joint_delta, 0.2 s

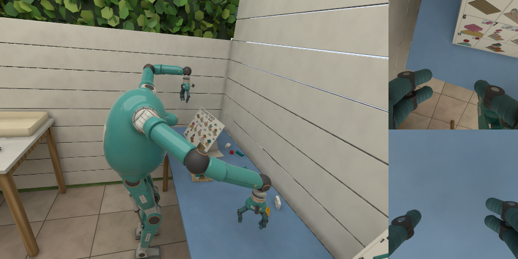R joints 56 76 -66 63 96 -70 23, 464 -556 67, 1 1 -100, 91 -42 1, 77, tips 0 -48 146, 12 47 147, -12 46 146. L joints 80 110 -65 109 -70 92 -53, 341 469 331, -1 0 -100, 30 -95 0, 50, tips 0 34 145, 12 -33 146, -12 -33 146. Torso joints 485. Base. Camera -20 -1117 827, 26 87 -42, 97 -24 9

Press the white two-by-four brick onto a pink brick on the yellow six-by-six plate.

R500501499503498501503501t500500500i500500500m500501500 L500500500500500500500501t500500500i500500500m500500500 B500500500
